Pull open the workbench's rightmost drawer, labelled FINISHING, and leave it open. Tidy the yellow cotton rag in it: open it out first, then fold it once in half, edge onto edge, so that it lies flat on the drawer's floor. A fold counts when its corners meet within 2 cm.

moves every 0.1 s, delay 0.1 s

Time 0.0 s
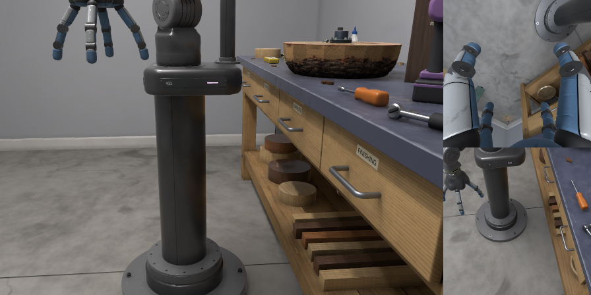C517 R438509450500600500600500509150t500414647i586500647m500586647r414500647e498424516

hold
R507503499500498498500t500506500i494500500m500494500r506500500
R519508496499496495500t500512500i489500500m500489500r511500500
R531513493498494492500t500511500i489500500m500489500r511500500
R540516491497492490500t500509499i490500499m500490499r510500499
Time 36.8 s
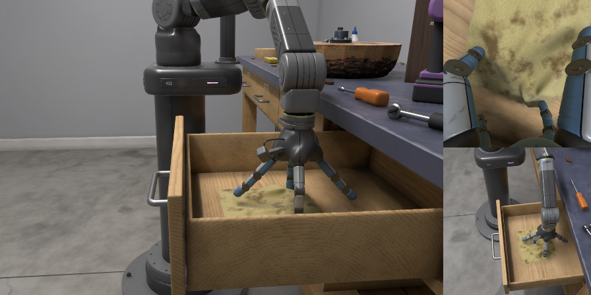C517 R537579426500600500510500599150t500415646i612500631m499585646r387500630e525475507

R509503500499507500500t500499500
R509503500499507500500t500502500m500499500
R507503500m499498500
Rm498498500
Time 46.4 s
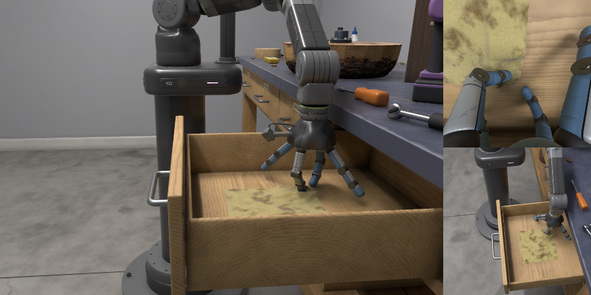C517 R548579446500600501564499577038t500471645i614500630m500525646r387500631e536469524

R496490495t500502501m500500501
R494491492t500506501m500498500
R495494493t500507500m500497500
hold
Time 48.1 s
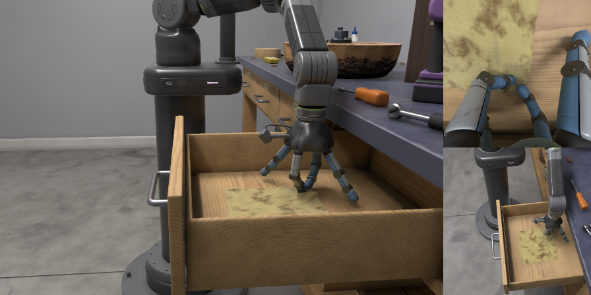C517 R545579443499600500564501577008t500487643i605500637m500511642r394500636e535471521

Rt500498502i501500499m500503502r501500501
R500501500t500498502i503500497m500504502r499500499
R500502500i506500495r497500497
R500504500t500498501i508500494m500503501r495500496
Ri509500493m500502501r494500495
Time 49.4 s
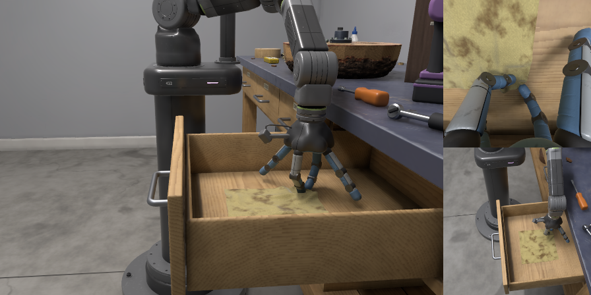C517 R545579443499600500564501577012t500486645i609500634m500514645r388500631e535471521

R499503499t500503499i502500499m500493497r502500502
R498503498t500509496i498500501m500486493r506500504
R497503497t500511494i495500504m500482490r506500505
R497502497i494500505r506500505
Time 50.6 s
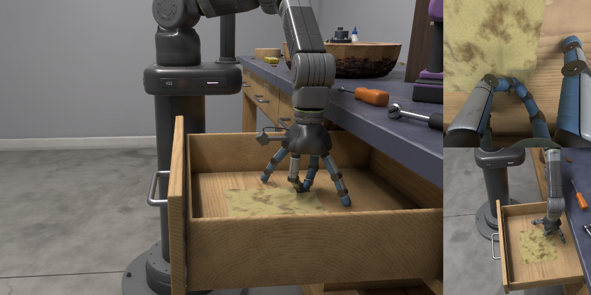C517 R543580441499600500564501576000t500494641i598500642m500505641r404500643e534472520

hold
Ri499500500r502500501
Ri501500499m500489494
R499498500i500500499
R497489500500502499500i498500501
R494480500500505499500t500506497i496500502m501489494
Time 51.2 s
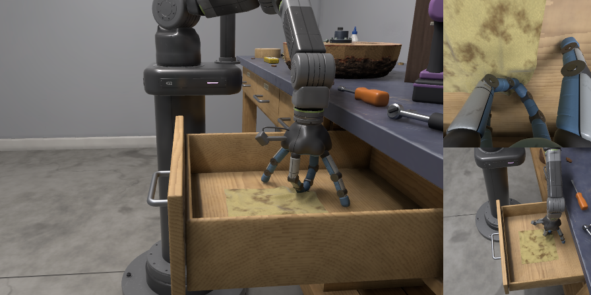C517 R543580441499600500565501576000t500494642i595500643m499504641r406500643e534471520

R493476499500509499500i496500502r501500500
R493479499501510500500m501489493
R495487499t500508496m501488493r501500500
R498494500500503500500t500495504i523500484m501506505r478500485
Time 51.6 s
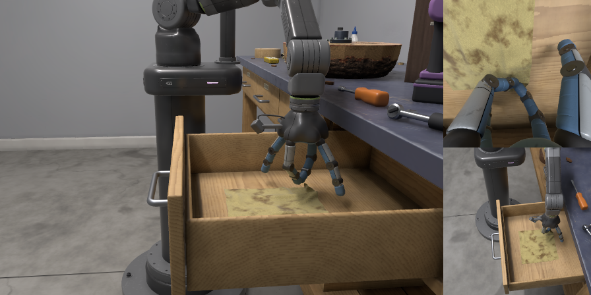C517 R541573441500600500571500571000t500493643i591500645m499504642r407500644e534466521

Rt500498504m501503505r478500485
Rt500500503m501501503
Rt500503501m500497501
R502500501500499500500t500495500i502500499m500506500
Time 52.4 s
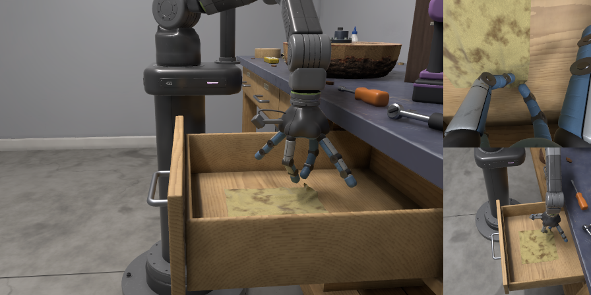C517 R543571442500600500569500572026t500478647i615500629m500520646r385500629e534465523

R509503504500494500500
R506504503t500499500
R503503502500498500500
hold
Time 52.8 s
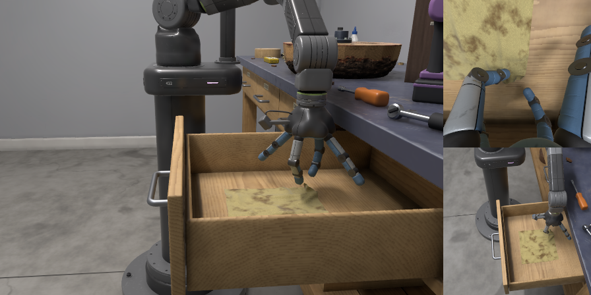C517 R545572443500600500565500576040t500472647i614500629m500528646r385500629e535466523

hold
R500507500499500501500
R501514500498500502500
R501517501
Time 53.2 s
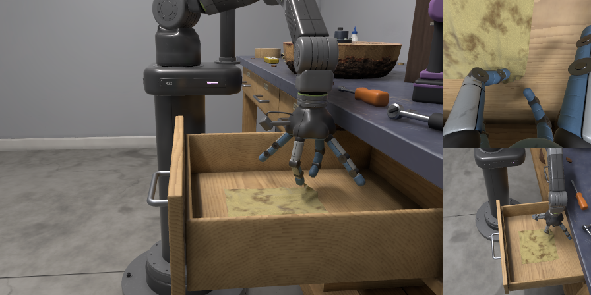C517 R546573443500600499564501577040t500472647i614500629m500528646r385500629e535467523

R501514501498500501500
R500508500
R500504500
hold
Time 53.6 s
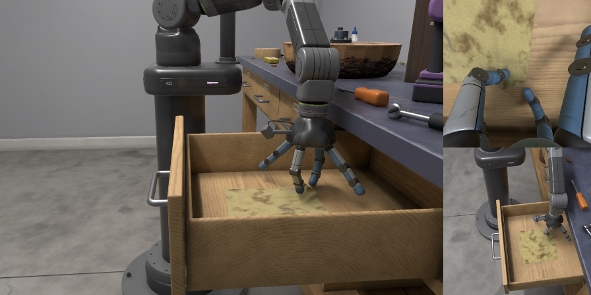C517 R546578444498600497564503577040t500472647i614500629m500528646r385500629e536469524

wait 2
R500502500
R500503500
R500504500
R500504500
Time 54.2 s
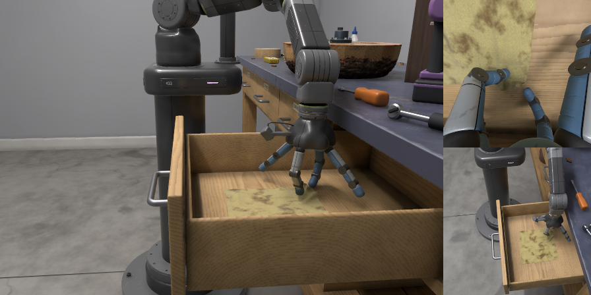C517 R546579443498600497564503577040t500472647i614500629m500528646r385500629e536470524

R499505500
R499505500500500501500
R499504500
Rm499501502
hold
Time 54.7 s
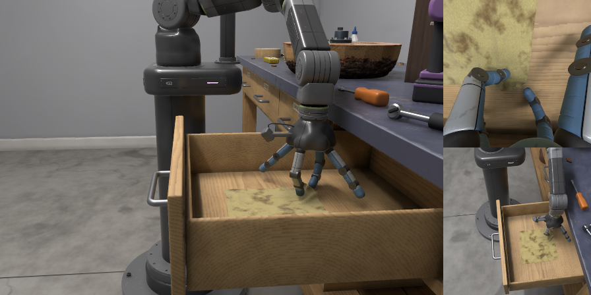C517 R546579443498600498564503577039t500472647i614500629m501527646r385500629e536470523

Rm498501502
hold
Rt500503500m499499502
R498504498t500505500m499497501
R497504497t500505500m499496501
R496503496t500505500m499496500
R495503496t500505500m499496501
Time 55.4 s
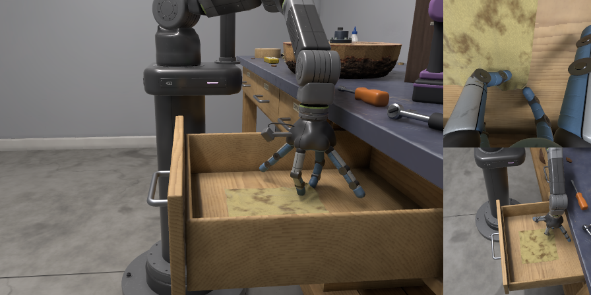C517 R546579443498600498564503577032t500477647i614500629m500525646r385500629e536470523

R496503496t500505500m500496501
R496503496t500505500m500496501
R496503496t500505500m500495500
R496503496t500505500m500495500
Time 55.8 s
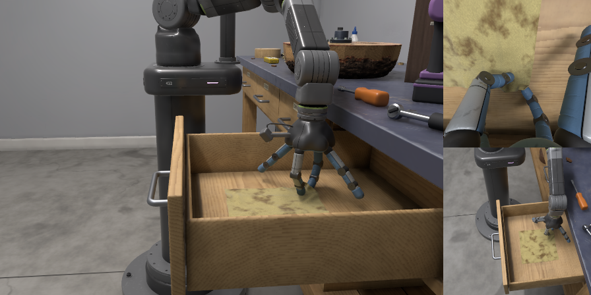C517 R545579442498600498564503577023t500482647i614500629m500522646r385500629e535471522

R496503496t500505500m500496500
R496503497t500505500m500496500
R496503497t500504500m500496500
R497504497t500504500
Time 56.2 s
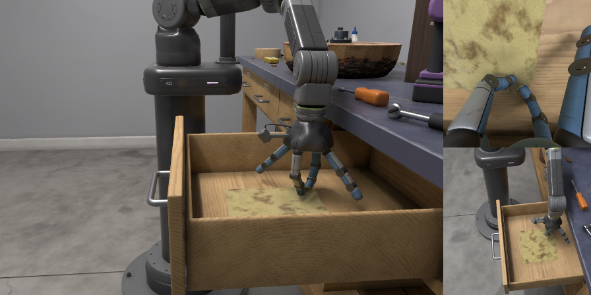C517 R544579441498600497564503577011t500489646i614500629m500516646r385500629e535471521

R497504497t500504501m500496501
R497503497t500504501
Rt500504501m500496501
R498504499t500504500m500495500
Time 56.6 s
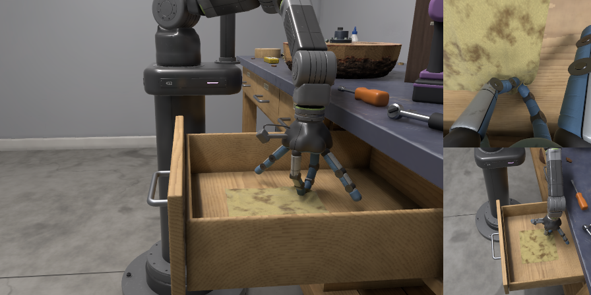C517 R543579440498600497564504577000t500496647i614500629m500512646r385500629e534471521

Rm500494500
Rt500505497m500493496r501500501
Rt500512493i497500502m500484491r505500504
R498505500t500518489i494500505m500476485r506500505
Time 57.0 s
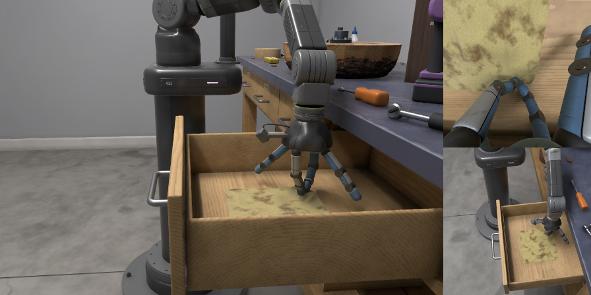C517 R543578439498600497564503577000t500497648i614500630m500512648r386500629e534471520

Rt500518489i494500505m500475485r506500505
Ri494500505r506500505
Ri494500505r506500505
R499499500500501500500i493500505r507500505
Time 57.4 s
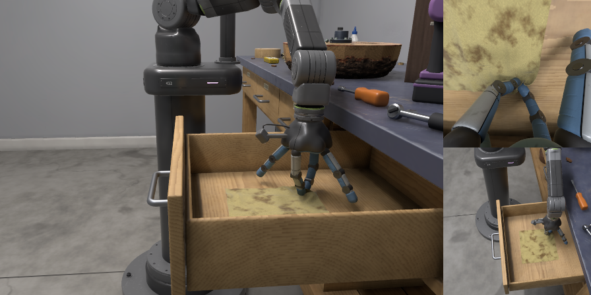C517 R543579439498600497564503577000t500497647i607500636m500512647r393500635e534471520

R497492500501506499500i494500504r507500504
R493484500502513499500
R489477500502518498500i496500502r505500503
R487475500502521499500i496500502r507500504
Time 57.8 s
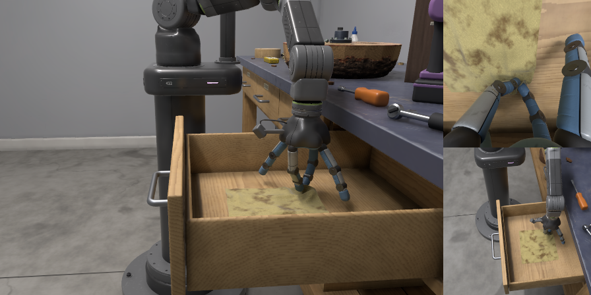C517 R541575440499600499571502570000t500497647i600500640m500512647r401500640e534470520

R485476500501522499500i496500502r507500504
R483479499500523500500i495500502r504500502
R480484499500523500500i495500502r503500501
R478487499500523500500i495500502
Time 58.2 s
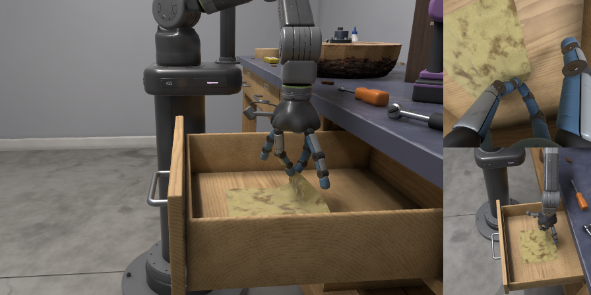C517 R535566440500600500589500545000t500497647i593500643m501512647r408500644e533463522

R477492500500522500500i496500502r502500501
R477495500500522500500r502500501
R477500500501522501500
R477503500501523501500
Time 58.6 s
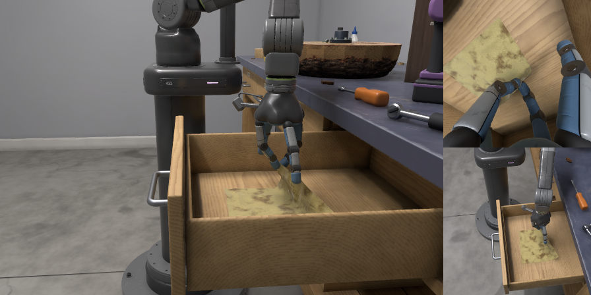C517 R528564440500600500598500522000t500499647i590500645m502512648r410500645e533461522

R478508499500523500500
R478511499500523500500
R480515499500523500500
R482518500500522500500
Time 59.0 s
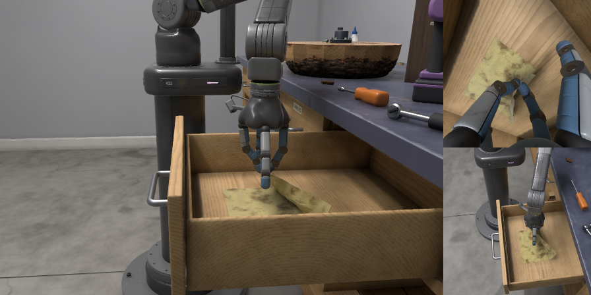C517 R519568440500600500600500490000t500498647i589500645m502512648r410500645e532463520

R486521500500520500500
R489522500500518500500
R493520499500515500500
R495517500500512500500
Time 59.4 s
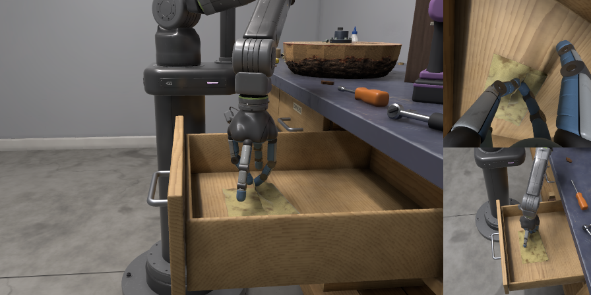C517 R515575440500600500594500467000t500499647i589500645m502512648r410500645e532467518

R497511500499507500500
hold
R499501500500501500500
hold
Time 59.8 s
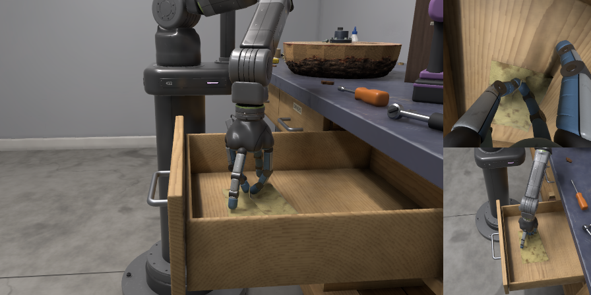C517 R514578440500600500592500461000t500498647i589500645m502512648r410500645e532469517

R500500500
hold
R497496502500501500500
R493492505500502500500
R489490506500503500500
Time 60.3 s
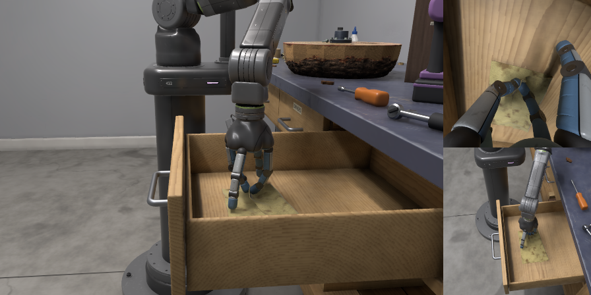C517 R513577441500600500592500460000t500498647i589500645m502512648r410500645e532468518

R488491507500504500500
R486495506500504500500
R486500505500504500500
R487506503
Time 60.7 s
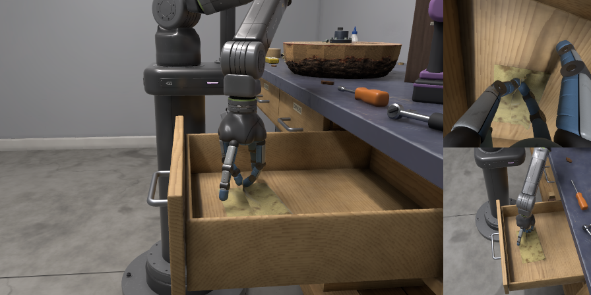C517 R509574443500600500590500456000t500498647i589500645m502512648r410500645e532465518

R490509502
R494508501
hold
hold
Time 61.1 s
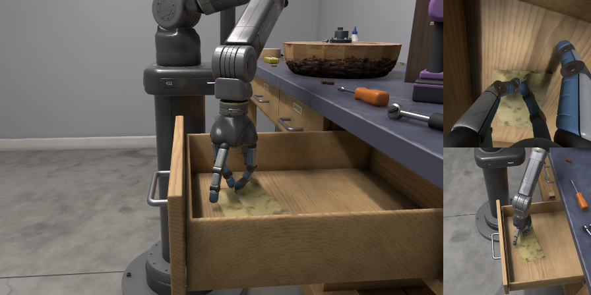C517 R506577444500600500589500455000t500498647i589500645m502512648r410500645e531466517

hold
R505489499
R511477499500499500500
R518468499500497500500
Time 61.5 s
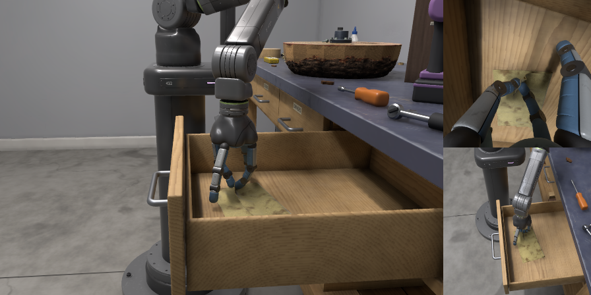C517 R507574444500600500589500455000t500498647i589500645m502512648r410500645e531464518

R523468499500496500500e505488515
R527470499500496500500
R531473500500495500500
R534478501500494500500
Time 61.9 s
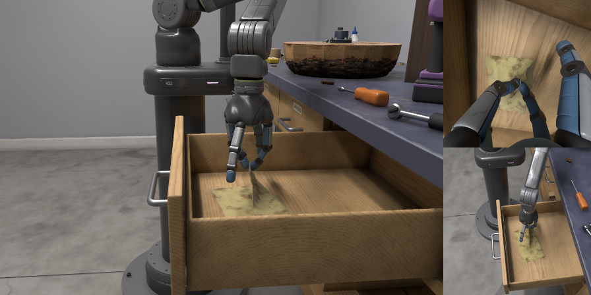C517 R516563443500600500592500460000t500498647i589500645m502512648r410500645e533460523

R536485502500492500500
R537493503500492500500
R535499503500492500500
R530503503500493500500
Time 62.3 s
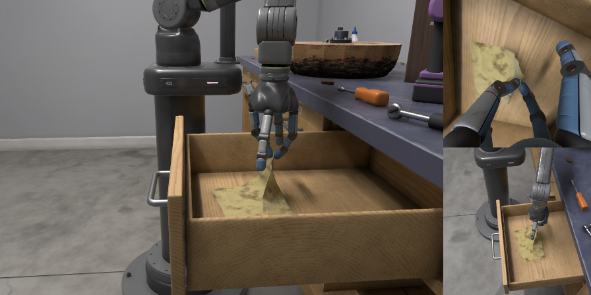C517 R529559443500600500595500469000t500498647i589500645m502512648r410500645e535460527

R523504502500494500500
R514503502
R506502501
hold
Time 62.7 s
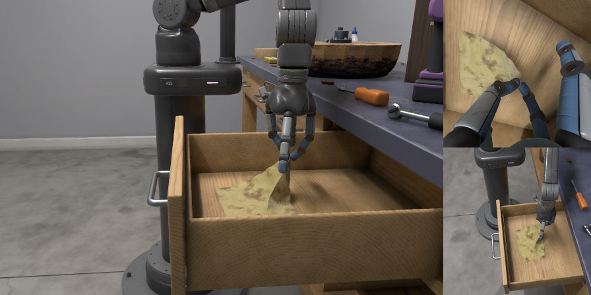C517 R535560444500600500597500474000t500498647i589500645m502512648r410500645e536461528

hold
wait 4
R508502498
R516504496
R522506494
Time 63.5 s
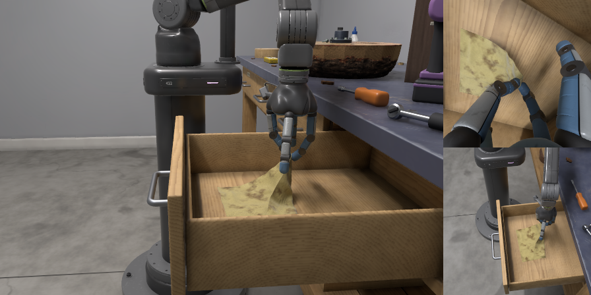C517 R536560443500600500596500474000t500498647i589500645m502512648r410500645e536461528

R522506494
R520506495
R516505496
R510503498
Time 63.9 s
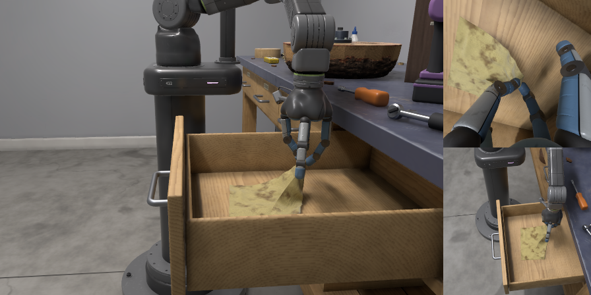C517 R543562441500600500597500474000t500498647i589500645m502512648r410500645e536466526

hold
hold
hold
hold
R490496504500505500500
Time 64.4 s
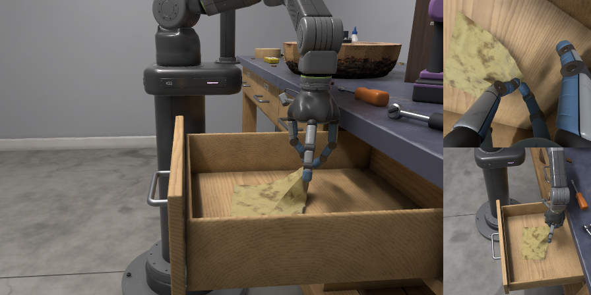C517 R546563440500600500597500474000t500498647i589500645m502512648r410500645e536467525

R480492509500512500500
R472490512500517500500
R470491513500518500500
R467493511500518500500
